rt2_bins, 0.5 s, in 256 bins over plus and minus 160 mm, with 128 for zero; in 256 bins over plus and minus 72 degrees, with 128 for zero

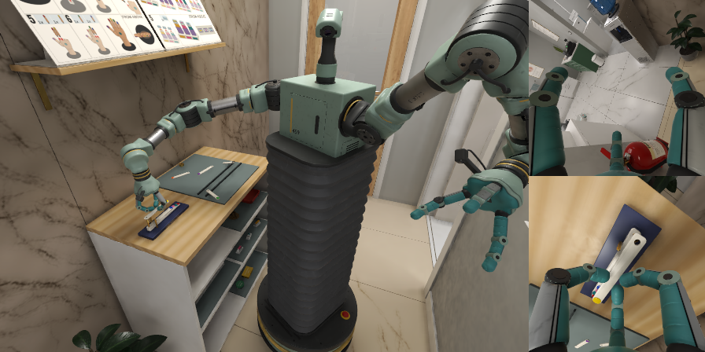R 567 -344 76, -9 7 -99, 48 -87 -10, 15, tips 0 -20 133, 9 8 131, -12 8 131. L 250 523 392, 90 -13 -41, -26 -92 -30, 142, tips 0 82 147, 71 -41 147, -71 -41 147. Base. Camera 761 600 732, -53 -68 -51, -78 63 -1

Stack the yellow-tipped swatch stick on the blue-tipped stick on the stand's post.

0 128 129 120 127 130 128 254 128 128 128 128 128 128 128 128 128 128 128 128 128 128 128 0 128 128 128 128 128 128 128 128 128 128 128 128
